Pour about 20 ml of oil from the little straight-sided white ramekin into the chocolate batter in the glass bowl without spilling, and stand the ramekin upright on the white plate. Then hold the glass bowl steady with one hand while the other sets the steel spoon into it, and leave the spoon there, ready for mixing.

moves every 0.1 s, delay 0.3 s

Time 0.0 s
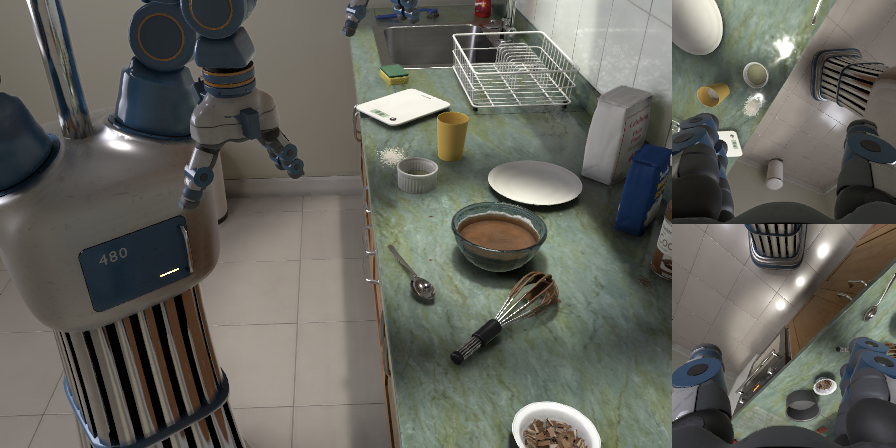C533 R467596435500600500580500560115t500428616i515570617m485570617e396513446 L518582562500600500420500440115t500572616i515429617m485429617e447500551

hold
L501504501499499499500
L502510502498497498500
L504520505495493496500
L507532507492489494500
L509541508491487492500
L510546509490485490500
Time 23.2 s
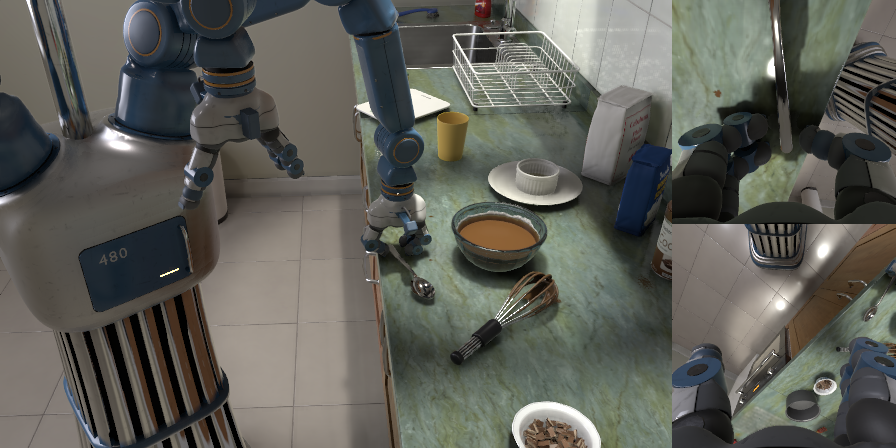C533 R467596435500600500580500560115t500428616i515570617m485570617e396513446 L523675508500600500404500471026t500525608i515477609m485477609e499547506

Lt500501502
L501500500
hold
hold
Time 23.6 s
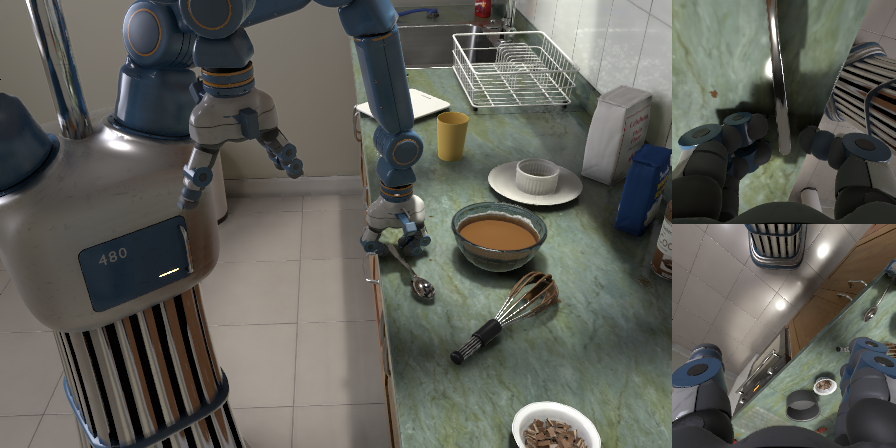C533 R467596435500600500580500560115t500428616i515570617m485570617e396513446 L523675508500600500404500471025t500525607i515477609m485477609e499547506

hold
R507504503501502498500t500504500i500495500m500495500 Lt500495500i500505500m500504500
R514509507503504495500t500510500i500489500m500489500
R525516512506506490500t500511500i500490500m500490500 Lt500495500m500504500
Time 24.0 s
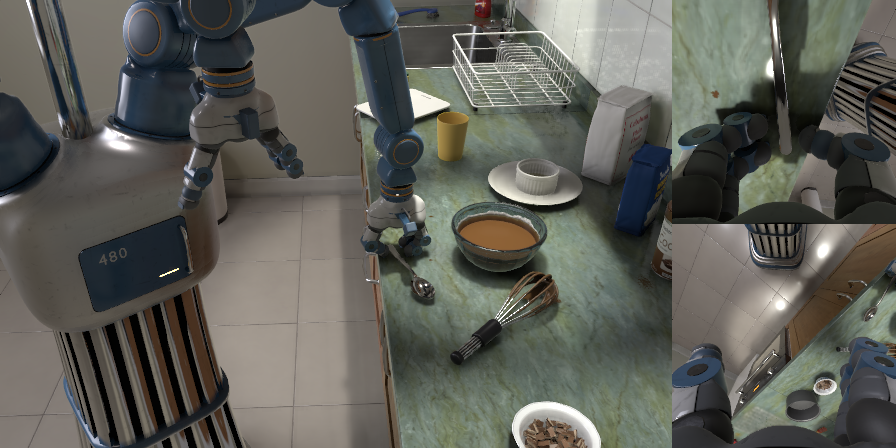C533 R467596435500600500580500560115t500428616i515570617m485570617e396513446 L523675508500600500404500471025t500525608i515477609m485477609e499547506

R535523516508508486500t500502500i500499500m500499500 Lt500495500i500505500m500505500
R540526518508510484500t500499499i500501499m500501499 Lt500495500i500505500
R541527519508511483500t500503499i500497499m500497499 Lt500495500i500505500m500505500
R542527520508510483500t500503500i500498500m500498500 Lt500495500i500506501m500505500
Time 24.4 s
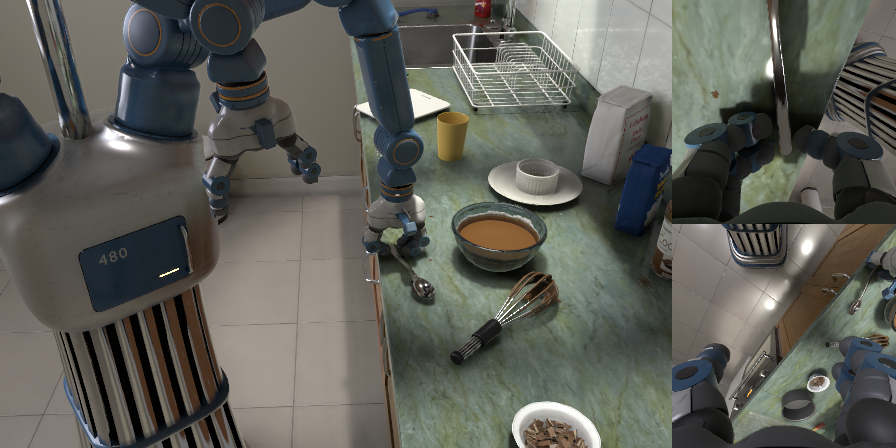C533 R475601439511599507584487553100t500438617i515561618m485561618e399515445 L523675508500600500404500471017t500520608i515481609m485480609e499547506

R542528519507510483500t500501500i500499500m500499500 Lt500495500i500506503m500505501
R542528519506511482500t500501500i500499500m500499500 Lt500495500i500507502m500506503
R541528520505511481500t500503500i500497500m500497500 Lt500495500i500507500m500506502
R541527521504511481500t500501500i499500500m501500500 L499500500t500495500i500501500m500507500
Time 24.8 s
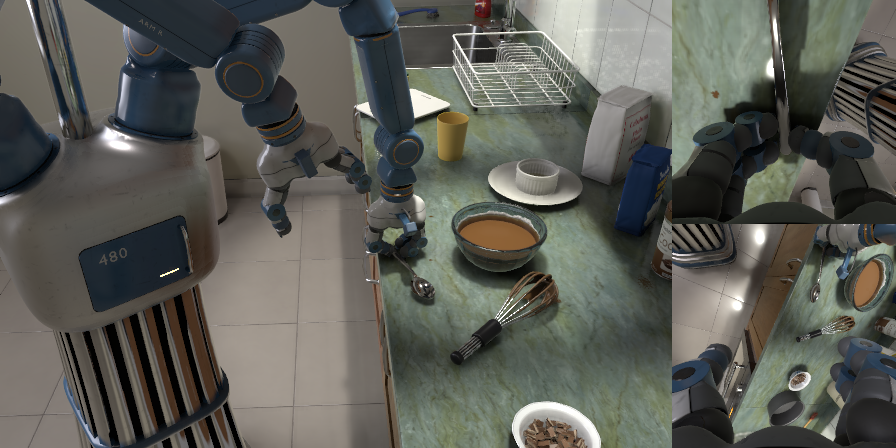C533 R493613448535592516585461537099t500439616i515560618m485560618e406523443 L523675508500600500404500471006t500515608i515486610m485485609e499547506

R542527520504511481500t500503500i500498500m500498500 L498499500t500499498i500501499m500501498
R541527519503510482500t500501500i500499500m500499500 L499495500t500498497i500502498m500501497
R538525518502509483500t500500499 L500491500t500497496i500503498m500502497
R528519514501507486500t500499500 L499486500i500503499m500503499
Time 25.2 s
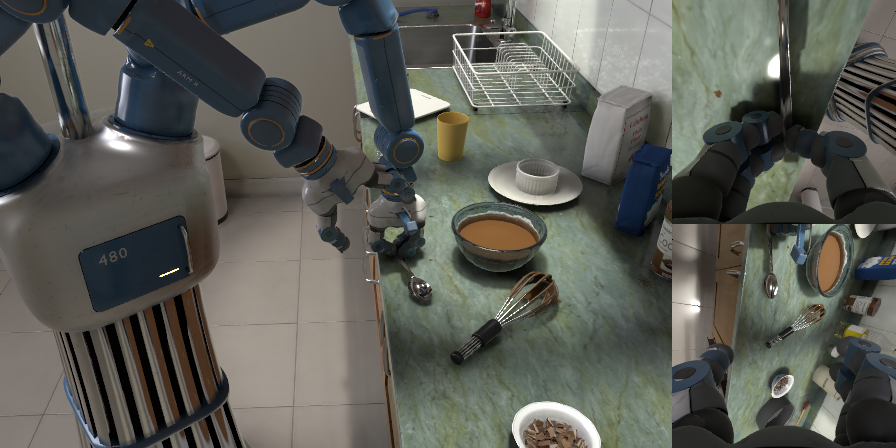C533 R509624456558580516577440521096t500440616i515559618m485559618e416533444 L523675508500600500404500471000t500512609i515490612m485490612e499547506

R517512510501505491500 L499480500i500503499
R508505504500503495500 L500474501t500497498
R502501501 L499469500
L500465500
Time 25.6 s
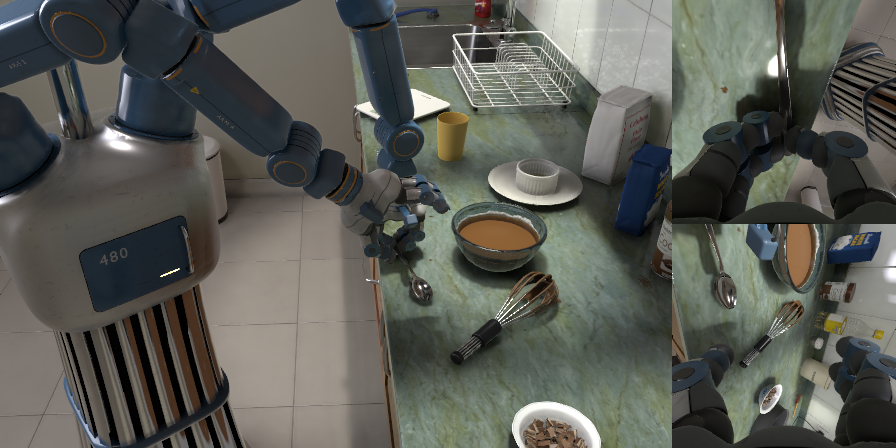C533 R524635464577563510563423508095t500441616i515558617m485558617e427547449 L523671508500600500404500471000t500512608i515491611m485490611e497544506

L499464500
L499472500
L500482501
L501491501
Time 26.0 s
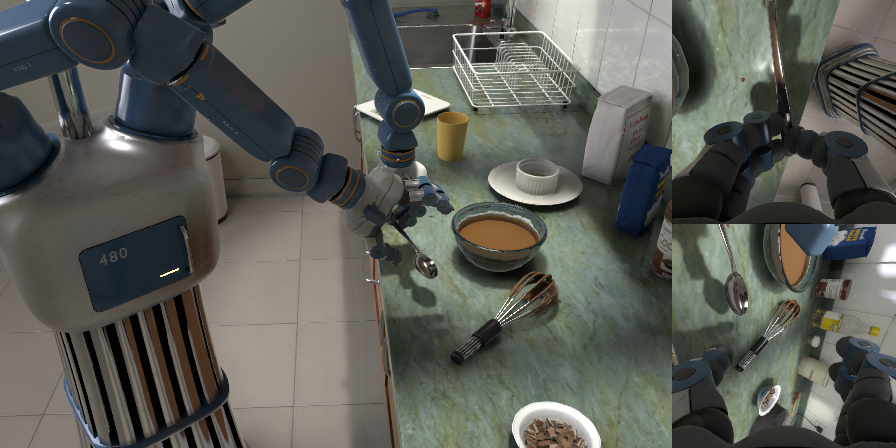C533 R526636465580560508560420507095t500440616i515558617m485558617e429549451 L523656508500600500404500471000t500512608i515491612m485490611e491533505

hold
L500499500
hold
Rt500502500i500498500m500498500 L501499500
